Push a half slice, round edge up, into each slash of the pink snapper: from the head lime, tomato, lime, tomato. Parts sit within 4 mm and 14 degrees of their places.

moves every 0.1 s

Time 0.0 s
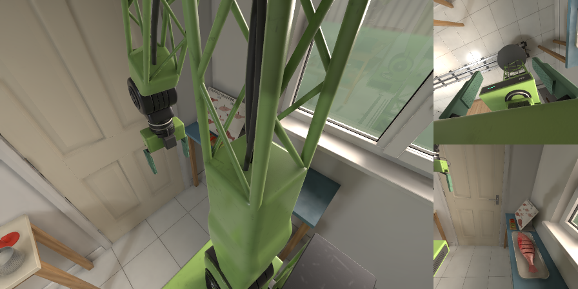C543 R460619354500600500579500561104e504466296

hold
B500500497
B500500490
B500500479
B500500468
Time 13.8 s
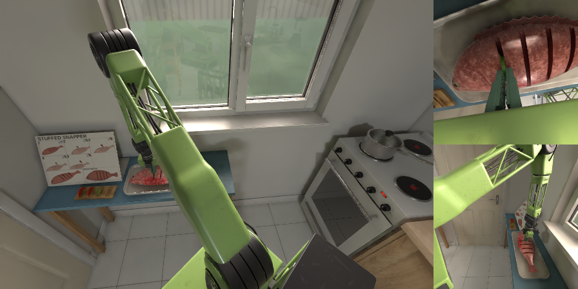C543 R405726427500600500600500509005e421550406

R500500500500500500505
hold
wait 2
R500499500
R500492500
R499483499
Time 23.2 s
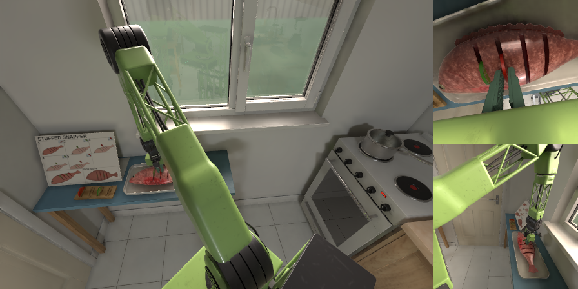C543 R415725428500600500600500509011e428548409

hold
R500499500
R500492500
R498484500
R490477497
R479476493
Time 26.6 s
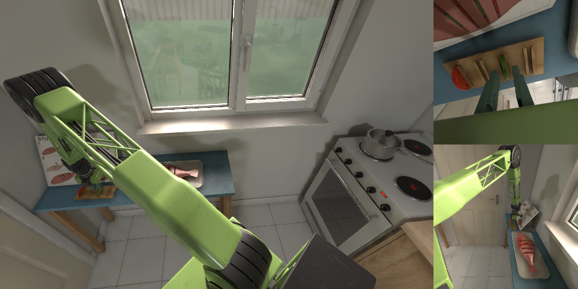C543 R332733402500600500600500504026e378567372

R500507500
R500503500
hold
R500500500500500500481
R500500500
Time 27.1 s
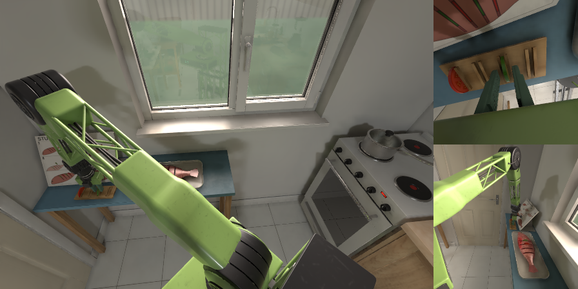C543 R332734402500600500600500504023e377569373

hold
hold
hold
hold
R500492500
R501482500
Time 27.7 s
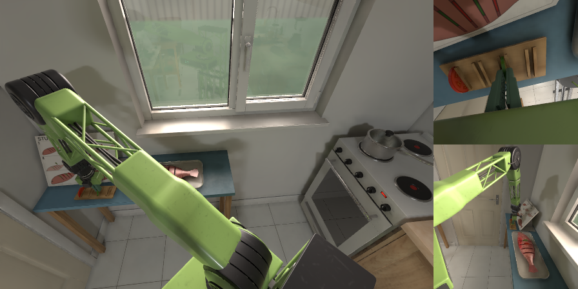C543 R332733402500600500600500504005e378568372

R504471501
R509466503
R523467507500499500500
R538472511
R548482514
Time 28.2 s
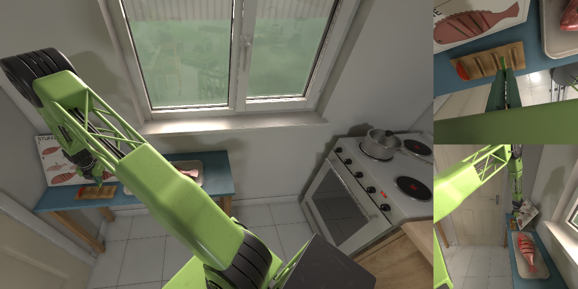C543 R341717405500600500600500505005e387553373

R551491515500499500500
R552497515
R553498515
R553498515500499499500
R553498515
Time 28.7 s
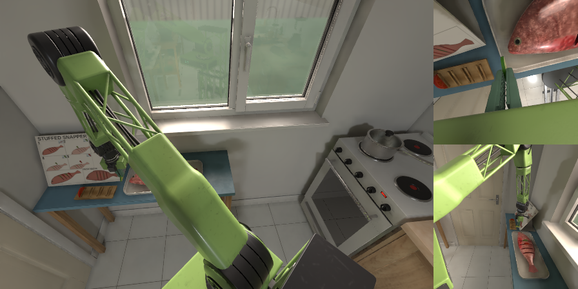C543 R369714413500600501600500506005e402544383

R553499515499499500500
R553498516499499500500
R553498516500499499500
R552498515
R553499515500499500500
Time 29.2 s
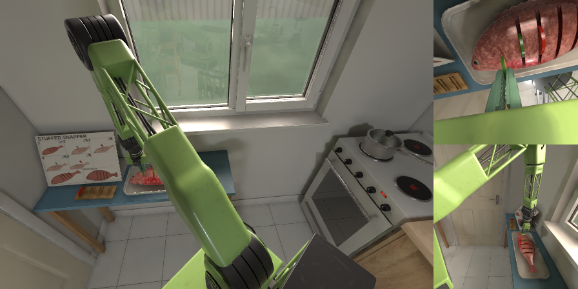C543 R398714421500600500600500508005e419539395

R553499515
R550501514
R544503512
R532506510
R520507506
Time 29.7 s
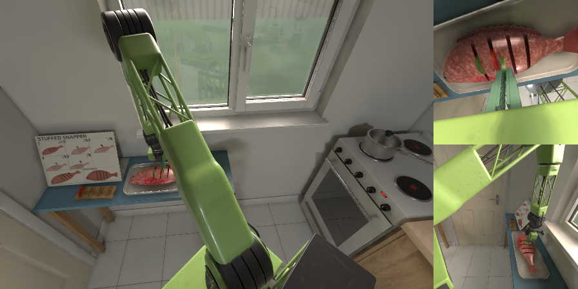C543 R422715428499600500600501509005e436538406

R510508503
R505506501
R502504500
hold
hold
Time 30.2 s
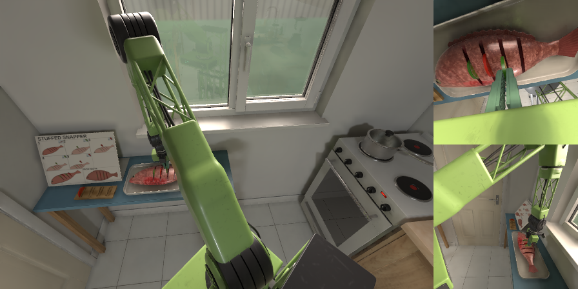C543 R425717428500600500600500509005e437541409

hold
hold
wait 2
R500504501
R500508501
R500510501
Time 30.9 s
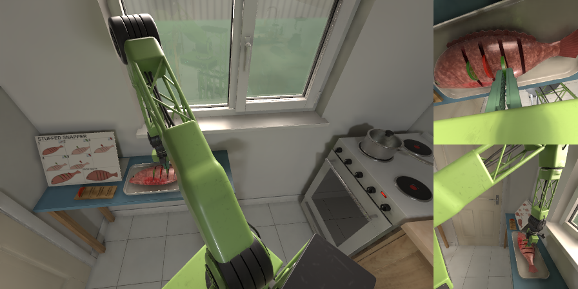C543 R425719429500600500600500509005e437542410

R500510500
R500510500
R500510500
R500510500
R500510500
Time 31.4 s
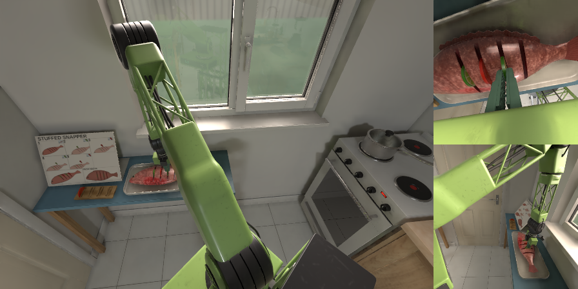C543 R425724429500600500600500509005e435547413

R500507500
R500504500
R500502500
hold
hold
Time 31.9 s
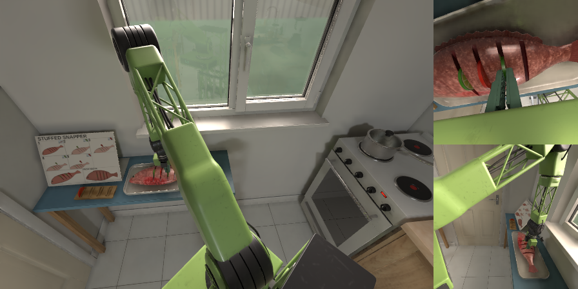C543 R425727429500600500600500509005e434549414

R500500500500499500505
hold
hold
hold
R500499500
R500492500
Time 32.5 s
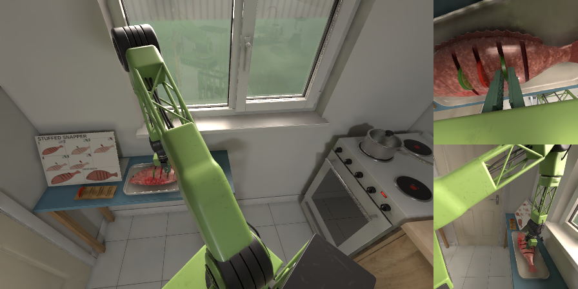C543 R425727429500600500600500510011e434549414

R499483499
R493475498
R484472496
R468479492
R454489489500501500489
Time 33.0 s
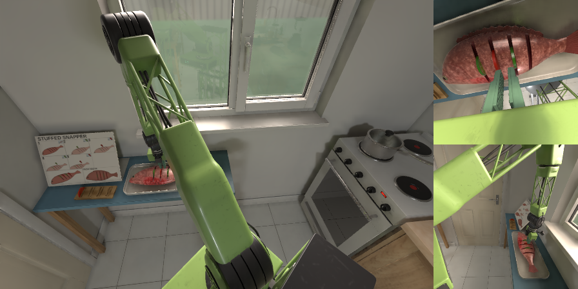C543 R418715427499600500600501510011e432539405

R447498488
R447502487
R448503487500501500500
R447504487
R447504488
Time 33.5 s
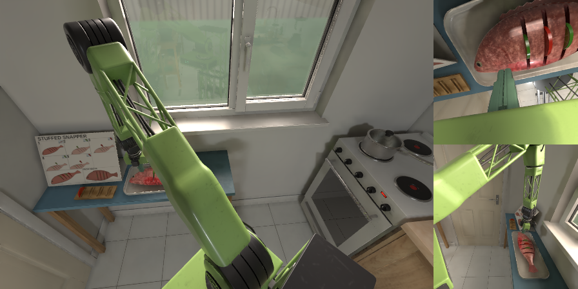C543 R390716420500600500600500508000e414542393

R447503488
R447503487500501500500
R447504487
R447504487
R447503488500501501500
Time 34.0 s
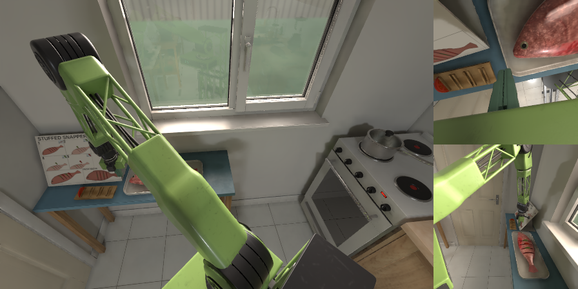C543 R361717413501600500600499507000e397549382

R448503487
R448504487500501501526
R447504487
R447504487
R447504488
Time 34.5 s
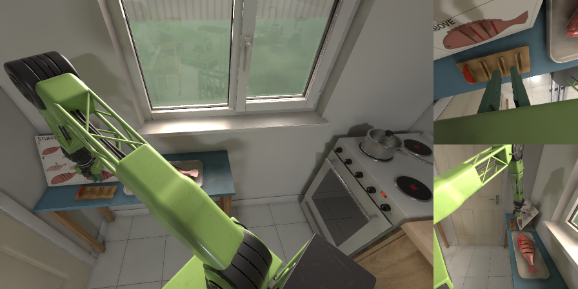C543 R332719407500600500600500505026e384558372

R448504488500501500500
R451508488
R457511489
R470513493
R482513497
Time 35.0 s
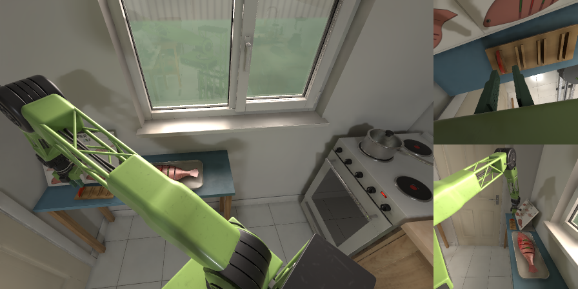C543 R310723401501600500600499504026e372571365

R492510498
R497507499
R499504500
hold
hold
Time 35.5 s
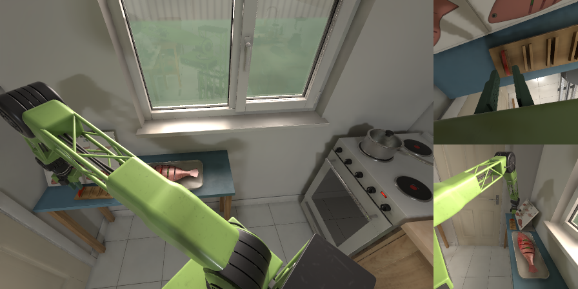C543 R306727401500600500600500504026e370575365

hold
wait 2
R501505500
R501510500
R501513501
R500512501
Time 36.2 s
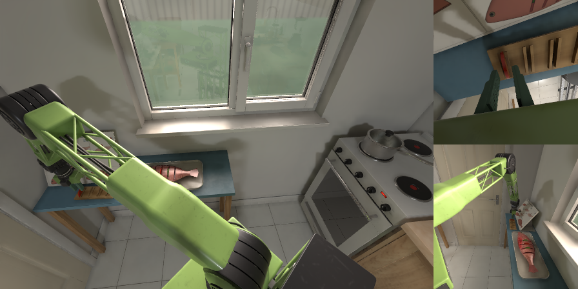C543 R307731401500600500600500504026e370577366

R500509500
R500506500
R500503500
hold
R500500500500500500481
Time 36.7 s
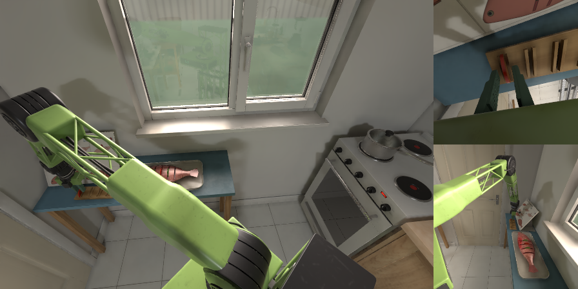C543 R307734401500600500600500504026e369579366

hold
R500500500
hold
hold
hold
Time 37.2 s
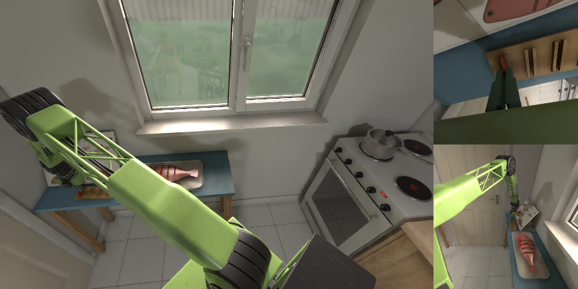C543 R307734401500600500600500504004e369579366

R500492500
R501482500
R504471500
R509466502
R523467506
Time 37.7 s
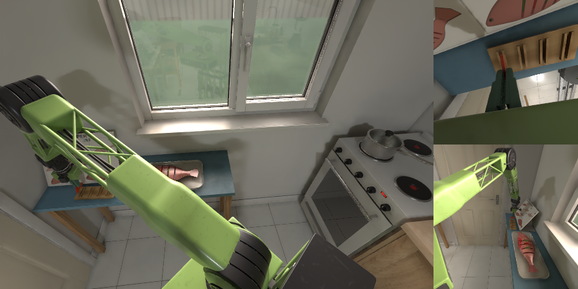C543 R310721402500600500600500504004e372570365

R538472509
R548483511500499500500
R551491511
R552497512
R553498512
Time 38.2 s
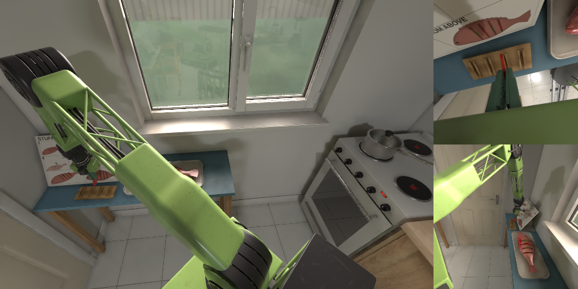C543 R336714407499600500600501505004e385554371

R554499512500499499500
R553499512
R553498512
R553499512500499500500
R553499512
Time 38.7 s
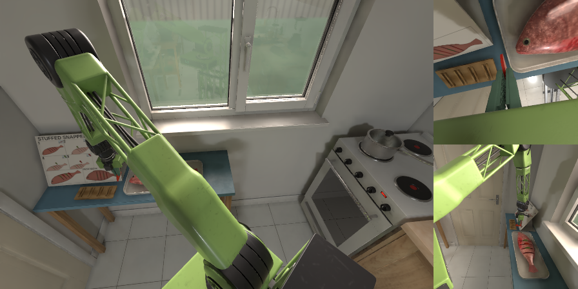C543 R365714414499600500600501507004e399546381

R553499512
R553499512
R552499512500499499500
R552498512
R553498512
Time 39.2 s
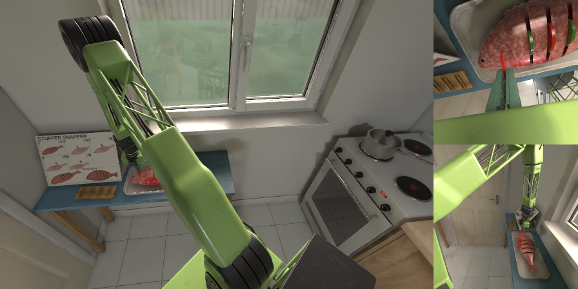C543 R393713420500600500600500508004e415540392

R554499512
R553499512499499500500
R552499512
R552499512
R550501511
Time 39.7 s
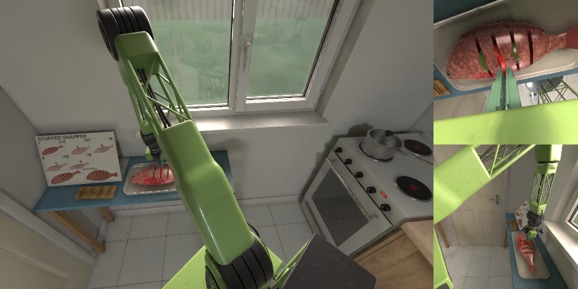C543 R421713426499600500600501509004e434537404

R545503510
R533506507
R520508505
R510508502
R505506501
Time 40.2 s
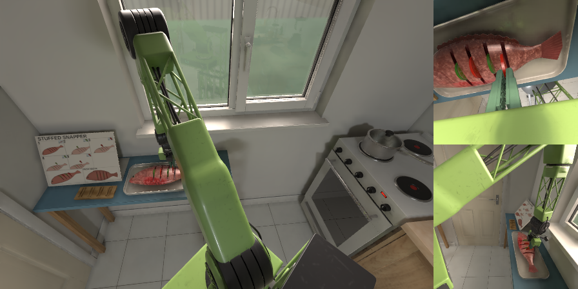C543 R435716429500600499600500509004e444538411

R501503500
hold
R500501500
hold
hold
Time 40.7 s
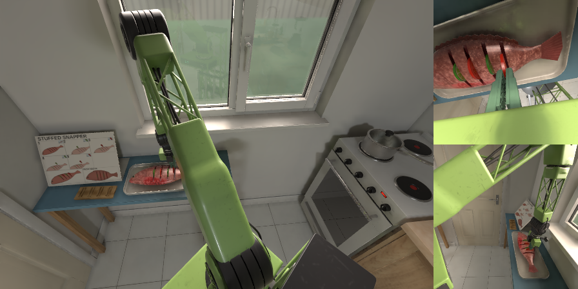C543 R435717429500600500600500509004e444539412

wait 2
R500504500
R500509501
R500512501
R501512500
R501511499
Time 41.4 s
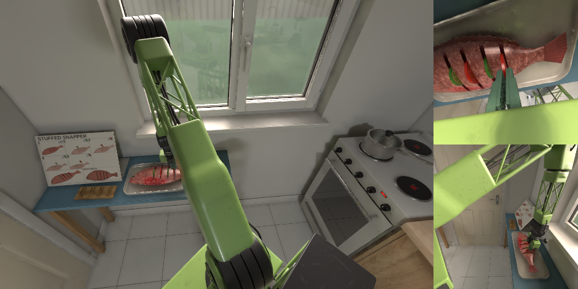C543 R435720429500600500600500509004e443543415

R500511500
R499511500
R500510500
R500508500
R500505500
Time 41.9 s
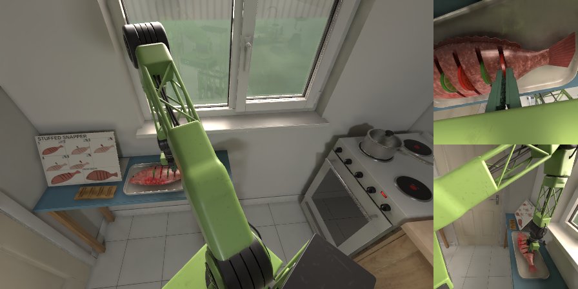C543 R435726429500600500600500509004e441548417

hold
R500501500
hold
hold
R500500500500500500505
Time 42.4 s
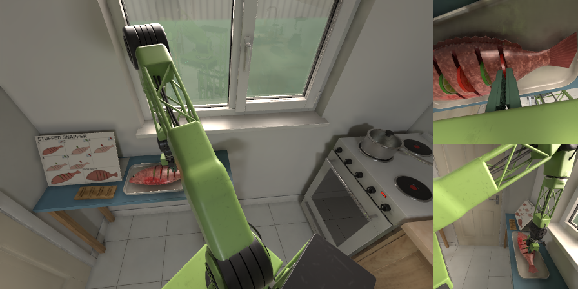C543 R435727429500600500600500509004e441549418

hold
hold
hold
R500499500
R500493500
R500485500
